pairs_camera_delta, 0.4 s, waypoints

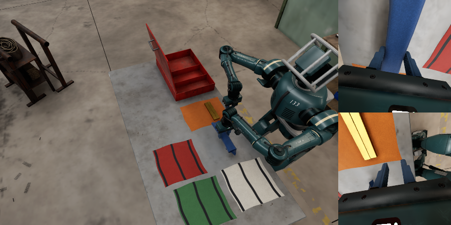R 400 -24 1579, 3 62 79, 94 -28 19, 30. L 326 134 1424, 3 62 78, -94 28 -19, 44. Base. Camera 1319, -3 -62 -78

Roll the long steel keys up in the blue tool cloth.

R: position x=+0 y=+0 z=+0 | L: position x=+19 y=+1 z=+12 grip=-6 | base forward=+0 left=+0 turn_left=+0.0
